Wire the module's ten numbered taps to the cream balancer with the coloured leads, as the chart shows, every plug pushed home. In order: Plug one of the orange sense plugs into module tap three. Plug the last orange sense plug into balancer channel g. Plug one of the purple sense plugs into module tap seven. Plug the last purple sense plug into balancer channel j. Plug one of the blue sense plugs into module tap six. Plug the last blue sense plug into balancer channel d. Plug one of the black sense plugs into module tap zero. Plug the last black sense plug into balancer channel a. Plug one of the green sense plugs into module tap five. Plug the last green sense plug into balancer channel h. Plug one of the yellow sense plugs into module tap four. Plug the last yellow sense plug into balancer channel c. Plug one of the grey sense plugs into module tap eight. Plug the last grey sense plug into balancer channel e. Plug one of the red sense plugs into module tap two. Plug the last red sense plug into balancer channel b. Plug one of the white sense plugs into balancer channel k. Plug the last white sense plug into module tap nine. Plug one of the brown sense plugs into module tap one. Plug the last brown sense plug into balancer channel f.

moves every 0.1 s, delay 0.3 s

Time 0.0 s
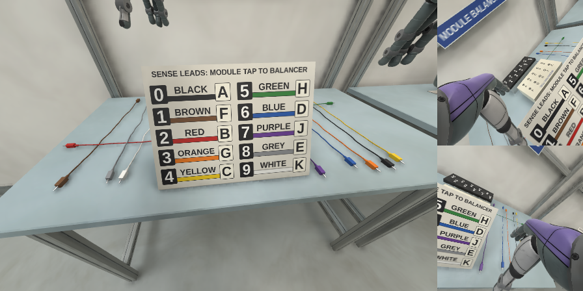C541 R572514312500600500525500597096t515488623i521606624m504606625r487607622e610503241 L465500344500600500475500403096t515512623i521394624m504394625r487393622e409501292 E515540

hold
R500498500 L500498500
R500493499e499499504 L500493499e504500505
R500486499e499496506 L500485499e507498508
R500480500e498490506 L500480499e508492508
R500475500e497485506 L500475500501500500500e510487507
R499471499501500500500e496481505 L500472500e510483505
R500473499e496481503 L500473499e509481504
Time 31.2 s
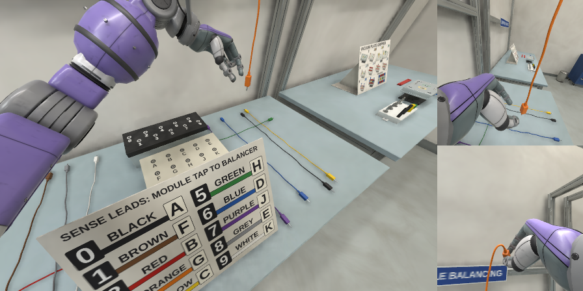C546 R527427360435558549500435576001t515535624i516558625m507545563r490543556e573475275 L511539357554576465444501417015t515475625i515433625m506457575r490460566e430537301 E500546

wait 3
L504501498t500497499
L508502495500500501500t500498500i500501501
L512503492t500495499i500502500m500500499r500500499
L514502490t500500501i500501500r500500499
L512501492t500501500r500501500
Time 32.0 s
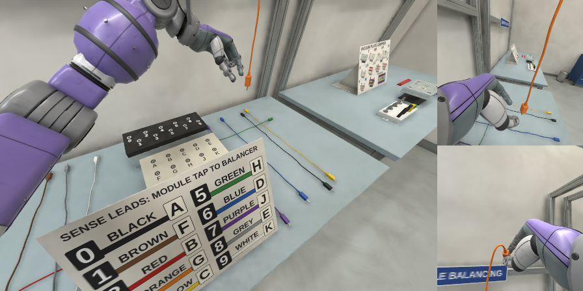C546 R527426360435558549500435576001t515535624i516558625m507545563r490543556e573475275 L511539357554576465445501417015t515474624i515433625m506457575r490460566e431537301 E500546

L508500495r500500501
L503500498
L501500499
hold
Lt500498500i500502500
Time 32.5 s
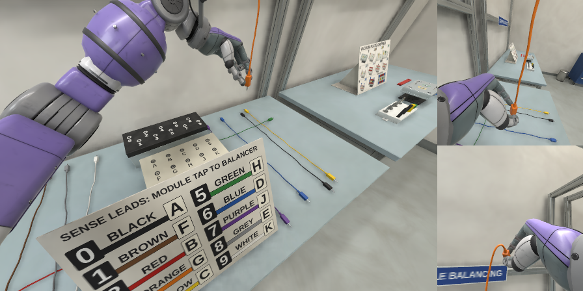C546 R527426360435558549500435576001t515535624i516558625m507545563r490543556e573475275 L517540353554577465445501417013t515473624i515434625m507457574r490460566e432538301 E500546

Lt500495500i500504500
Li500504500
Lt500496500i500505500
Lt500497500i500505500
Lt500497500i500505500
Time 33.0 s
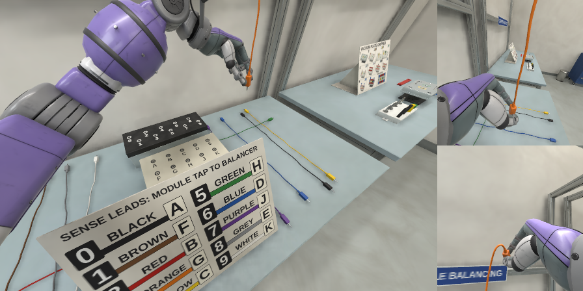C546 R527427360435558549500435576001t515535624i516558625m507545563r490543556e573475275 L517540353554577465445501417008t515469624i515437625m507457574r490460567e432538301 E500546

Lt500496500i501505500
Lt500501500i500501500
Lt501495499i501506498r500500499
Lt501489497i502511496m500500497r500500497
Lt501485495i502513495
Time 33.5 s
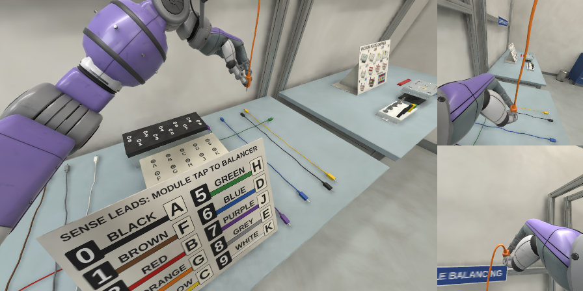C546 R527427360435558549500435576001t515535624i516558625m507545563r490543556e573475275 L517540353554577465445501417003t515467625i516441626m507457574r490460567e432538301 E500546

Lm500500497r500500497
Lt501485495i502514495m500500497r500500497
Lt502486496m500500497r500500497
Lm500500497r500500497
hold
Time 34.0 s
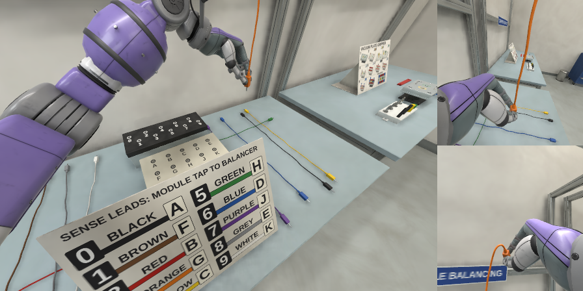C546 R527426360435558549500435576001t515535624i516558625m507545563r490543556e573475275 L517540353554577465445501417001t515465624i516443625m507457571r490460563e432538301 E500546

Lm500500497r500499497
hold
hold
Lm500499497r500499498
hold
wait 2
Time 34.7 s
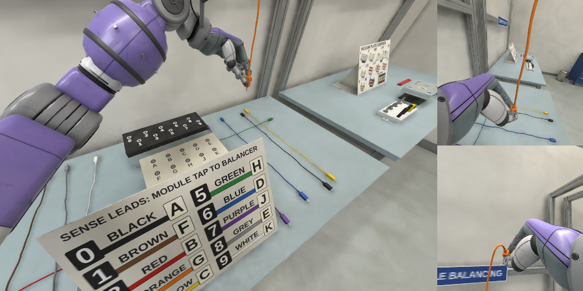C546 R527426360435558549500435576001t515535624i516558625m507545563r490543556e573475275 L517540353554577465445501417001t515465624i516443625m507456565r490459558e432538301 E500546

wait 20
R502505500498501500500 L491502501500497500500
R504512500496501500500 L480504502500493500500
R507522500494502500500 L465507505500487500500
R508529500492503501500 L455509506500483500500
R510533501491503501500 L449510506499481500500e456507479
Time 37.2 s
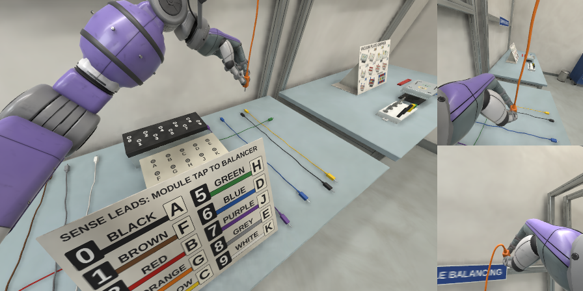C546 R528428360436559549501437577001t515535624i516558625m507545563r490543556e573475275 L515541353555577467447501415002t515465624i516443625m507455563r490458556e431539301 E500546

R510534500491503501500 L447510506499480500500e458505477
R510534500491503501500 L447510507500480500500e461504475
R510533500490503501500e518516499 L448509507500481500500
R509536501490503501500t501514495e516515500 L450508506500482500500
R505539502490503501500 L452507506499483500500
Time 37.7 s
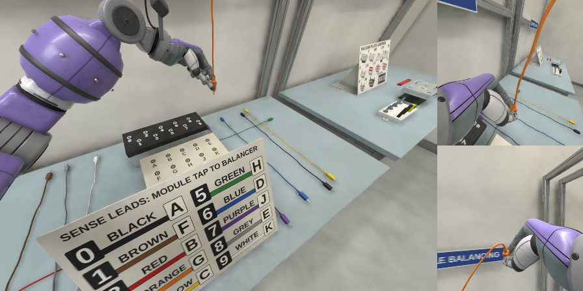C546 R533444360437564544506448585001t516535624i516558625m507545563r490543556e585480273 L491545357562577485476500403002t515465624i516443625m507455563r490458556e411543292 E500546

R499544503490503501500 L457502504500487500500
R494550504490503501500 L461497504500490500500
R492554505490503501500 L462495504500491500500
R491554506489504501500 L463495504499491500500
R490554506489504501500e507511501 L464495504500492500500
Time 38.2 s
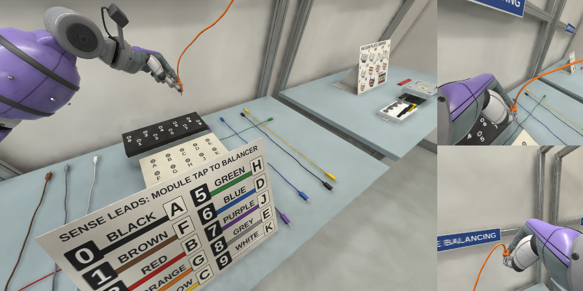C546 R535464360438570536512464592001t515535624i516558625m507545563r490543556e594488273 L467548360564576504505501400002t515465624i516443625m507455563r490458556e396544280 E500546

R489555505489503501500 L463494504500492501500
R490554505490503502500 L464494503500492501500
R491555506490504502500 L464495504500492500500
R491556505489504501500 L463495504500491500500e490493487
R490553505489503501500 L464494504500492500500
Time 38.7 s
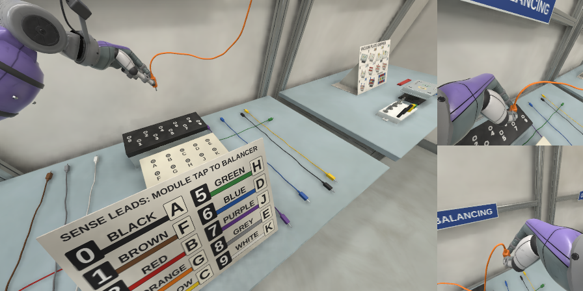C546 R530493363438574526519482597001t515536624i516558625m507545563r490543556e599495274 L447545363563577513520500402002t515465624i516443625m507455563r490458556e390542273 E500546

R492541504492502501500 L472495503500493500500
R495529503495502500500 L481497502500495500500
R498514501497501500500 L491498501
hold
R500500500500500500500
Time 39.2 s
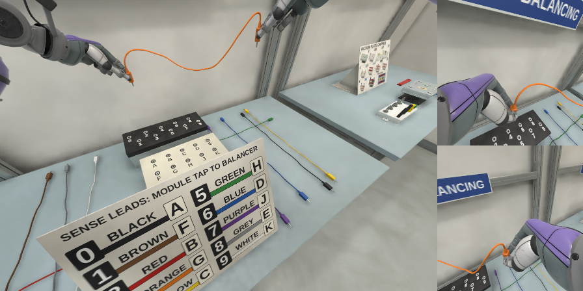C546 R525518365438576517525499597001t515536624i516558625m507545563r490543556e599502278 L430542365561576522533500406002t515465624i516443625m507455563r490458556e385539267 E500546

hold
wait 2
B500499501
B505496508
B514489521
B524480536
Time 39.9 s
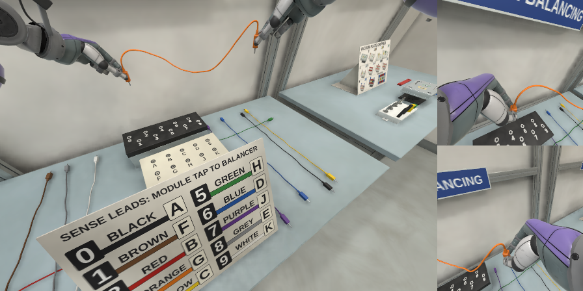C546 R525521365438577516526500597001t515536624i516558625m507545563r490543556e599503279 L429542365560577522535500406002t515465624i516443625m507455563r490458556e385539267 E500546

B531474548
B536470555
B537470556
B534473552
B527478543
